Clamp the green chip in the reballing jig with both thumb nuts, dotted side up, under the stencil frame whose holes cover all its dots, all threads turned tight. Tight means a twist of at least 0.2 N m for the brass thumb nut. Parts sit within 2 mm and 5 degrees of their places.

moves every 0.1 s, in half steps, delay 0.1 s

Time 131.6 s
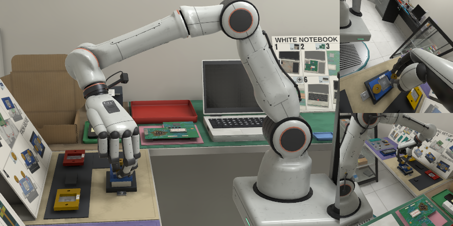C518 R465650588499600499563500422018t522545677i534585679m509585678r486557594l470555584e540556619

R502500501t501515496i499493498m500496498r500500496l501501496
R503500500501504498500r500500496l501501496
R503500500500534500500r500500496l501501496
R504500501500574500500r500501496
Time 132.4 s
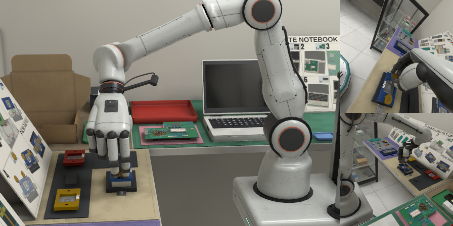C518 R465650588502600501493501400016t520547677i534584678m509584677r486558583l470558575e555551622

R503498500499584504500
R503498500499576504500
R503498500499568504500r499502499l500501499
R501498498502560504500
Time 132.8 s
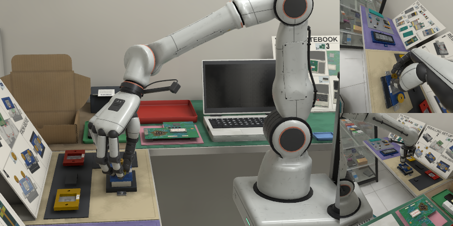C518 R465650588502600500437501422016t521547676i534584678m509584677r486559580l469559573e575548622

R501500498502550504500
R503500500500546503500
R501498498500542503500
R501500498502538501500t504513497i498493497m500496499r500501499
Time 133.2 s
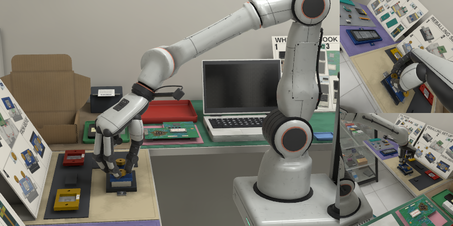C518 R466650588501600499413501451016t520547676i534584678m509585677r486560580l469559572e585548623

R500500500502536501500
R500498500502536501500
R501498498502536501500
R501500498502536501500
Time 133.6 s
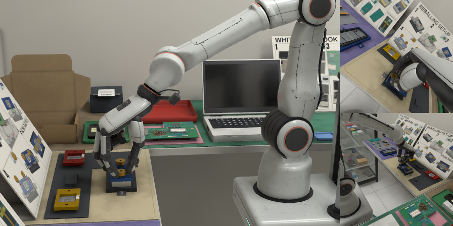C518 R466650588501600500403501477016t521547677i534584678m509585677r486561579l469559572e589548625

R500500500502538501500
R500500500502542501500
R500500500502546501500
R498500499502550501500
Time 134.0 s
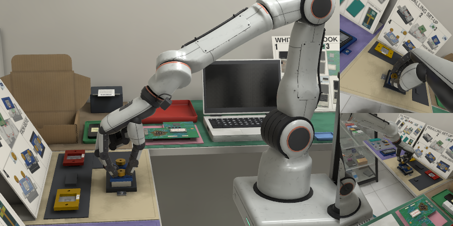C518 R466650588501600499400501507016t522547677i534584678m509584677r486561579l469559572e589548626

R498500499500562500500
R498500499500578500500
R498498499503590500500
R497498500503598500500
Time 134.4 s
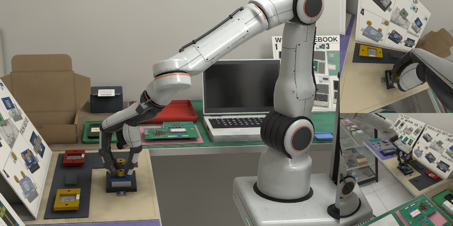C518 R466650588500600499417500555016t522547677i534584678m509584677r486561579l469559572e581548624

R497500500501602498500
R497500500501604498500
R499500502502608497500
R499500502501608496500
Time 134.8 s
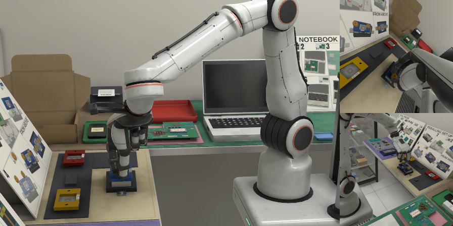C518 R465650588499600500479500598016t522547677i534584678m509584677r486561579l469559572e562550612

R499500502500608497500
R499500504500608497500
R500500503500608497500
R500500503498608499500
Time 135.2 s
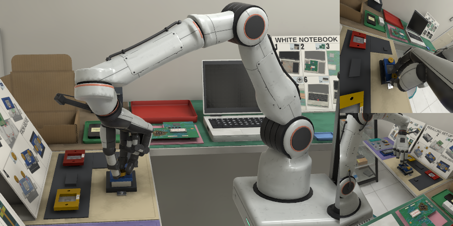C518 R465650588499600500557500582016t522547677i534584678m509584677r486561579l469559572e542558603

R500500503498608499500
R502500504498608499500
R502500504498604499500t502509498i499495499m500498500
R502498504497600500500t501502500i500499500m500499500
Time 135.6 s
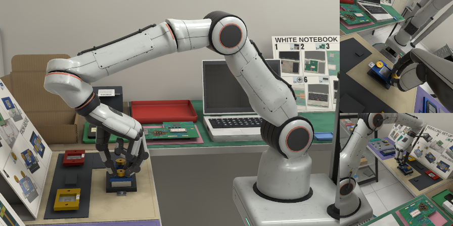C518 R465650588500600502599500515016t522547677i534584678m509584677r486561579l469559572e530564606

R503498502497594500500t500499500i500501500m500501500
R503498502496560502500t500499500i500502500m500502500
R503498502494522501500t500499500i500502500m500503500
Rt501498500i500503500m500503500
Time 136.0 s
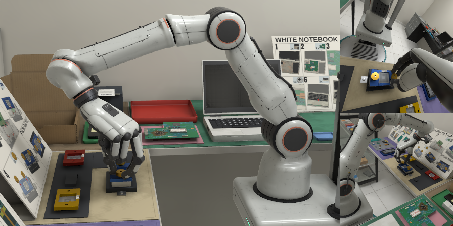C518 R465650588500600501592500461020t521545677i534586678m509586678r486561579l469559572e531562613

R502498501t501496499i500505500m500504500r500499502l500499502
Rt500496499m500504500r500495505l501496504
R500498503500482500500t500498500r500497508l500499506
R500496503502444501500r500499505l501499504
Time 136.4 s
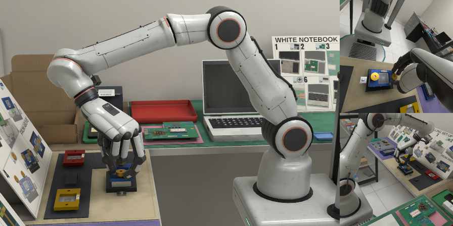C518 R465650588500600500593499462029t522540676i534591678m509591678r486557583l469557575e531562614

R502498501502416501500t500501500r500500503l501499508
R502498497502404501500r500500503
R501500498503398500500
R501498498503394500500r500500503
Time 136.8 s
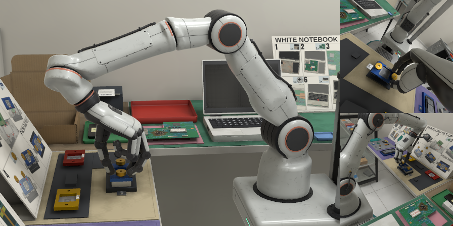C518 R465650588499600499597501524029t522541677i534592678m509591678r486557589l469555583e530564608

R502500501503394500500r500500503
R502498501504392501500r500500503l501500501
R503498500504392501500r500500503
R503496500504390501500
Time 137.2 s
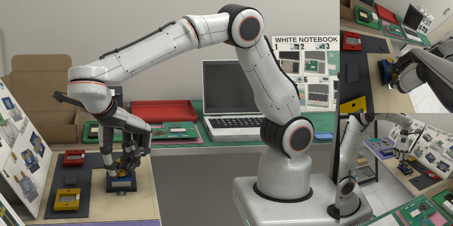C518 R465650588500600499550501587029t522541677i534592678m509591678r486557593l470555585e540559603

R502496501502392501500
R502496501500394503500
R503496500500392503500
R503496500500392503500
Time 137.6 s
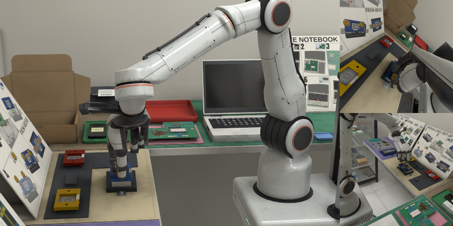C518 R465650588501600500471501596029t522541677i534592678m509591678r486557594l470556585e558551609

R503496500500396503500
R503496500499404502500
R502496501498410503500
R503498502498418503500
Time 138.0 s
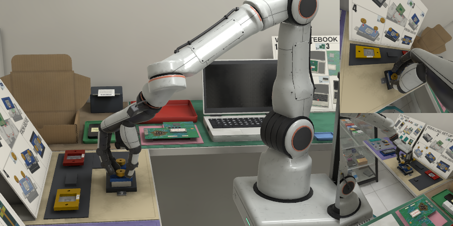C518 R465650588502600501413502549029t522541677i534592678m509591678r486557594l470556585e577548622

R503498502498434503500
R502496501498446503500
R502496501498452503500
R500496503498458503500
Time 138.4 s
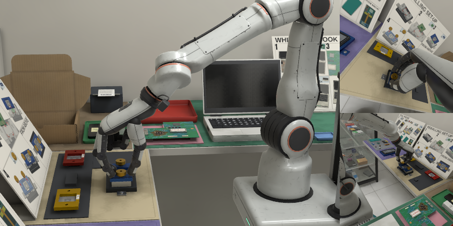C518 R466650588501600501400501502029t522541677i534592678m509591678r486557594l470556585e588548626

R499498502496462502500
R499498502497464500500
R500498503499466502500
R500498503499466502500
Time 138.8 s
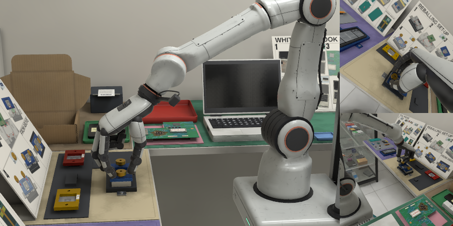C518 R465650588500600501404501473029t522541677i534592678m509591678r486557594l470556585e589548625

R499500502498464499500
R500500500498462499500
R500498500497458500500
R500498500497456500500
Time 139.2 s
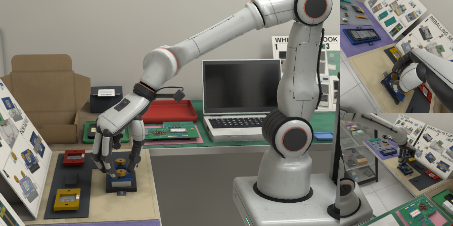C518 R466650588500600501415501448029t522541677i534592678m509591678r486557594l470556585e587548624

R499498502497452500500
R499500502498446499500
R499500502498440499500
R500500500498430499500
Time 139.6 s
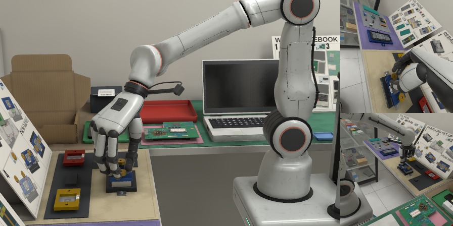C518 R465650588499600501441500419029t522541677i534592678m509591678r486557594l470556585e579548623

R500500500500420497500
R499500502500412497500t499505500i499494500m500496500
R499502502500406497500
R499502502501400496500t500505500i500494500m500496500
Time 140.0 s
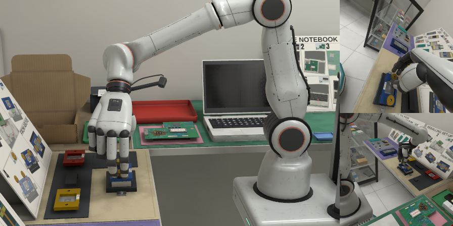C518 R465650588498600500499500400024t521544677i534588678m509589678r486557594l470556585e561549622

R500502500501398496500t500499500i500494500m500496500
R500502500501414496500i500499499m500496500
R498502499502454494500m500495500
Rt500505499i499496499m500500499r500500499l500500499
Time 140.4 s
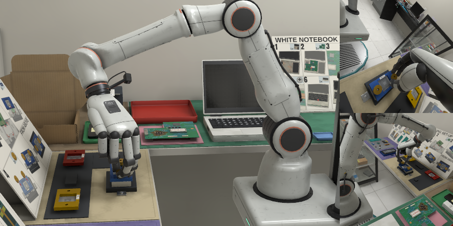C518 R465650588498600499562501421020t521543677i534585678m509585678r486557594l470556585e542556620

Rt501511498i499493499m500498499r500501496l500500497
Rt501513497i499492498m500497498r500500496l501500496
Rt501509498i499493498m500497499r500500496l501501496
Rr500500496l501501496
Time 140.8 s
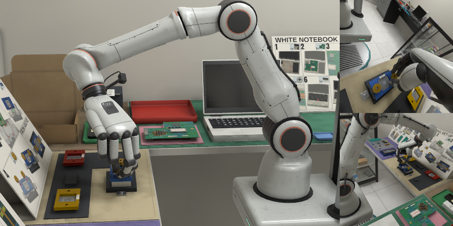C518 R465650588500600500563500422017t521546677i534584678m509584677r486557590l470556581e539557619

R504500501r500500496l501501496
R504500501500498500500r500501496l500501497
R503500502t501510497r500501496l500501497
Rt502512497i499493498m500497499r499501496l500501497
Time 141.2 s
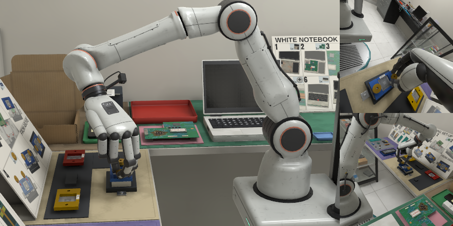C518 R465650588500600500563500422017t521545677i534583678m509584677r486558585l470557577e539557619

Rt502513497r499501496l500501497
R503500502500504500500m500496498l500501497
R504500501500536500500r500502498l500501498
R504500501500576500500t503512497i498493498
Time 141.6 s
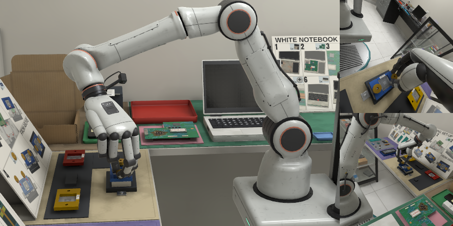C518 R465650588501600500560500420016t520546677i534583678m509584677r486559580l469559573e539557619

R504500501499596502500
R503498502498604503500t505512497r499502499
R504498501498600503500
R504500501499590504500
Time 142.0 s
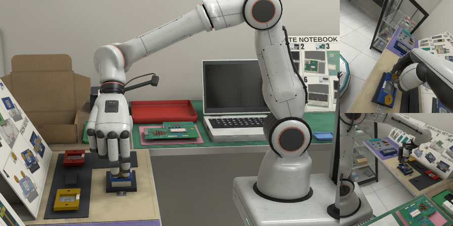C518 R465650588502600501492501400016t519546677i534583678m509584677r486561579l469559572e555551622

R504498501499584504500
R504498501499574504500
R503500500500566503500
R503500500500558503500
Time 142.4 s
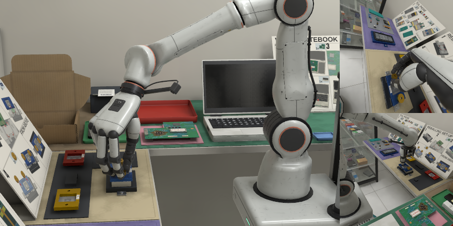C518 R465650588502600500437501422016t520546676i534583678m509584677r485561579l469559572e575548622

R504498501502552504500t506512497i498492497m500496499
R504500501502546504500
R503500500500542503500
R503500500502538501500
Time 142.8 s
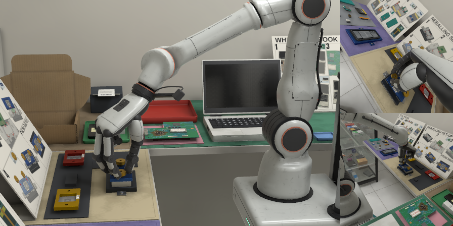C518 R465650588501600500413500451016t521547677i534583678m509585677r485561579l469559572e586548624

R503500500502536501500
R503500500502536501500
R503500500500536500500
R503500500500536500500
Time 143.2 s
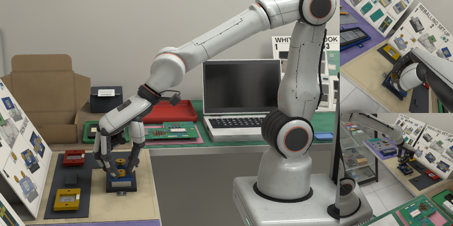C518 R465650588500600500403500477016t522547677i534584678m509585677r485561579l469559572e589548625

R501500498502536501500
R501500498503538500500
R503500500501546498500
R501500498500550500500
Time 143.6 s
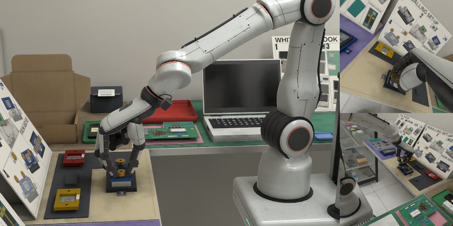C518 R466650588501600500400501506016t522547677i534584678m509584677r485561579l469559572e589548626

R501500498502562501500
R501500498503578500500
R500500500501588498500
R500500500501596498500
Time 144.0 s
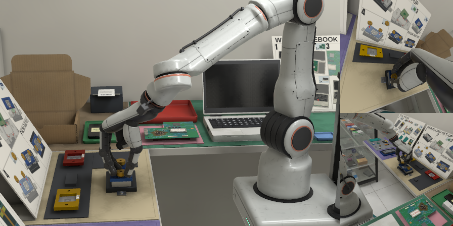C518 R466650588500600499416500554016t523547677i534584678m509584677r485561579l469559572e582548624

R500500500501600498500t502511497i498490497m500497499
R500500500501606498500
R500500500501608496500
R500500500501608496500
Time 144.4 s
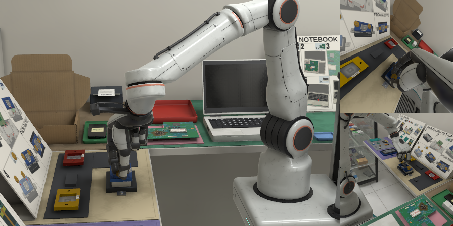C518 R465650588498600500477500597016t522546677i534583678m509584677r485561579l469559572e563550612

R500500500500610497500
R500500500500608497500
R502500501500608497500
R502500501498608499500
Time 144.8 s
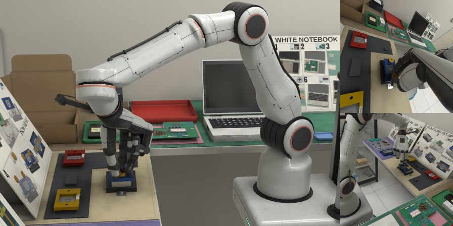C518 R465650588499600501555500583016t522546677i534583678m509584678r485561579l469559572e543558603

R502500501497608498500
R502500501497608498500
R502498501497608500500t501508498i499494498m500498499
R503498502497602500500t500502500i500498500m500499500
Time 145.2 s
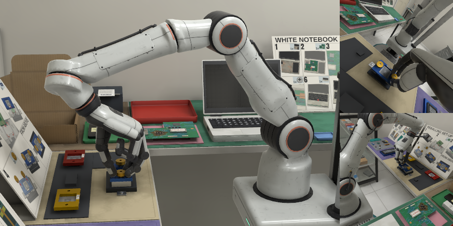C518 R465651588500600502599500517016t522546677i534583678m509584677r485561579l469559572e530564606

R503498502496594499500t500499500i500501500m500501500
R502498501494564501500t501499500i500502500m500502500
R502498501496524502500t501499500i500503500m500503500
Rt501498500i500503500m500503500
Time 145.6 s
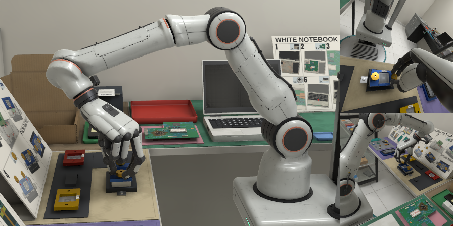C518 R465651588501600501592500461020t521543677i534585678m509586677r485561579l469559572e531562613

Rt501496499i499507499m500505500r500499502l500499502
Rt501496499r500498506l501498505
Rt500498500i500504500r501495507l502496506
Rt500501500r500498508l501498507
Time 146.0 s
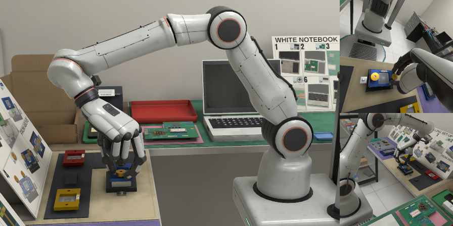C518 R465651588500600500592500461030t522540676i533591678m509591677r486559584l469557576e531562614

R500496503m500501500r500500505
Rr500501505l500501504
Rt499501500r500500503l501500503
Rr500500503
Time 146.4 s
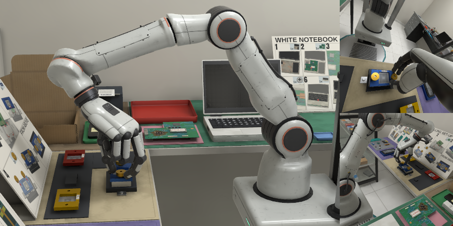C518 R465650588500600500592500461030t522541676i534592678m509592677r486558591l469556583e531562614

Rr500499502
R503498500500486500500l500500501
R503496500500450500500
R502496501500418500500
